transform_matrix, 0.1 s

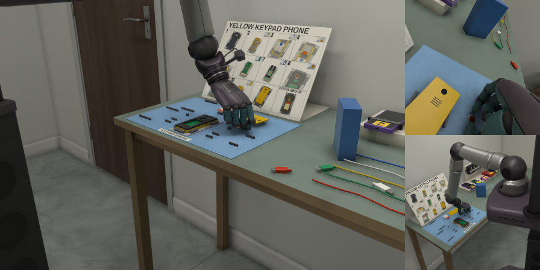R 470 -252 -2, 7 -3 -100, -46 -89 -1, 8, tips 18 31 106, 18 63 107, 6 43 74, -10 40 66, -21 39 60. Base. Camera -418 -607 366, 82 43 -37, 46 -89 -2
matrix: 0.885 -0.460 0.072 0.470 -0.459 -0.888 -0.031 -0.252 0.078 -0.006 -0.997 -0.002; gripper: 0.008; thumb: 0.018 0.031 0.106; index: 0.018 0.063 0.107; middle: 0.006 0.043 0.074; ring: -0.010 0.040 0.066; little: -0.021 0.039 0.060
base: 0.000 0.000 0.000

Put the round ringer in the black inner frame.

matrix: 0.886 -0.459 0.070 0.470 -0.458 -0.889 -0.030 -0.252 0.077 -0.005 -0.997 -0.002; gripper: 0.006; thumb: 0.017 0.033 0.106; index: 0.018 0.061 0.107
